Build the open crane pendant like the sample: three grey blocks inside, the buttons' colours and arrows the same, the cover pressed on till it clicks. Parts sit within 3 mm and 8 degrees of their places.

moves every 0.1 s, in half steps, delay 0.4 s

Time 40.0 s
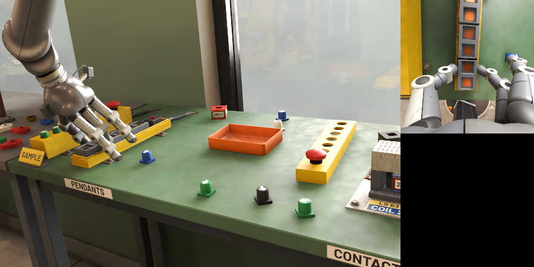C519 R426582487525592530583496444044t500466676i530594676m500532678r470596676e449430447

Ri500509492r500511491
Ri500506494
R500498500i500504497r500504497
hold
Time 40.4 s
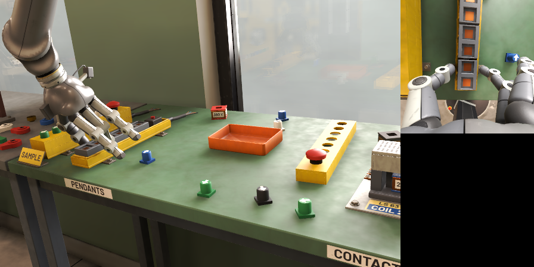C519 R426582487525592529583496444057t500459676i530614666m500539678r470613666e449430447

R500486500
R502466501
R520458504500504500500
R553464510500510500500e495458461
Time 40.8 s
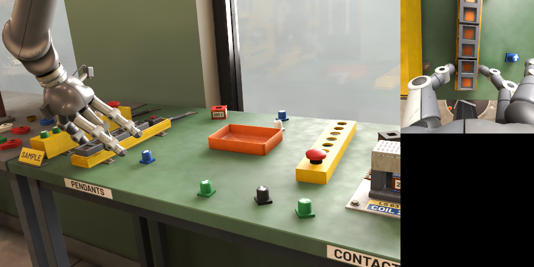C519 R426582487525592529583496444057t500459676i530623658m500539678r470624657e449430447

R581474518500518500500e501470464
R593484522500526500500e498480478
R594490523500530500500e498488490
R596492524500532500500e499496497
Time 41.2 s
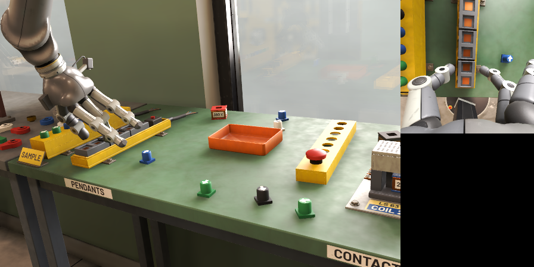C519 R427576487525592529582496443057t500459676i530625657m500539678r470625657e446423443

R599494523498532499500e501502503
R599496523498530499500e504508505
R596498524500532500500e510514507
R597498522500532500500e515520506
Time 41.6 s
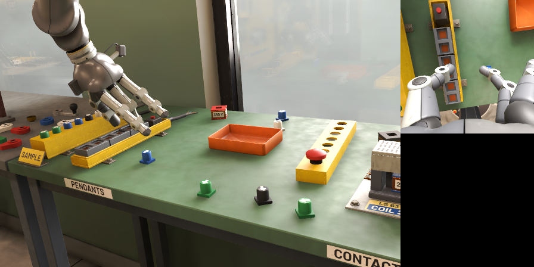C519 R447572491530592524570496429057t500459676i530625657m500539678r470625657e446418438

R599498523499530497500e523528503
R597498522499532497500
R597498522500532500500
R599498523500530500500
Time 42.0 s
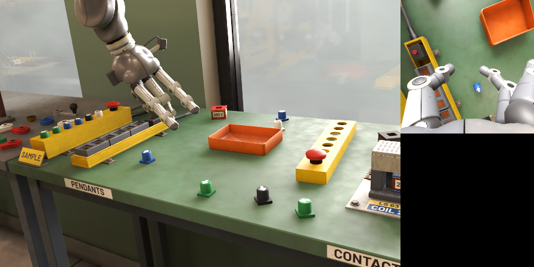C519 R469571496534593516550496414057t500459676i530625657m500539678r470625657e447420438

R599498523501532498500
R599500523501532498500
R597500522498530499500
R599500523498530499500
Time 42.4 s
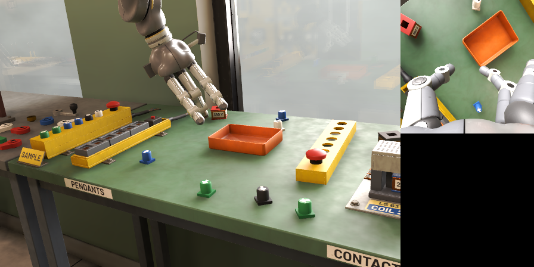C519 R491570501537593506528495404057t500459676i530625657m500539678r470625657e453427439

R594500523501528498500
R585500522501524498500
R566504517501516498500
R537512508
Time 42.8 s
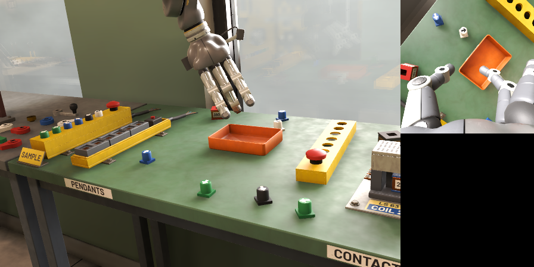C519 R514570506537593496503494400057t500459676i530625657m500539678r470625657e460440441

R517514502
R506508501
hold
hold
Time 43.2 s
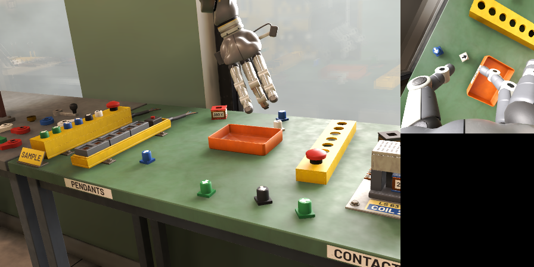C519 R532571510535593489485494401057t500459676i530625657m500539678r470625657e464456445

hold
R506514501t500504500m500496500
R513532500t500512500m500488500
R514544499500498500500t500505499i500498501m500492498r500499501
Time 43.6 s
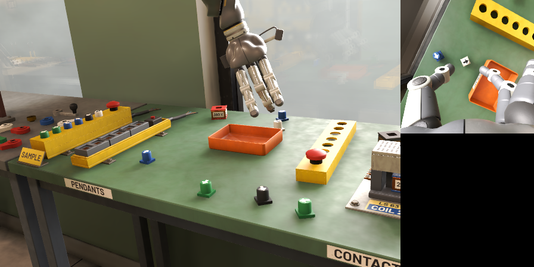C519 R534573511536593489485494401057t500459676i530625657m500539678r470625657e464459446

R516546499t500502500i500500499m500498500r500500499
R512536499501498498500t500505500i500501499m500496500
R504524500t500504501m500497501r500500499
R502514501
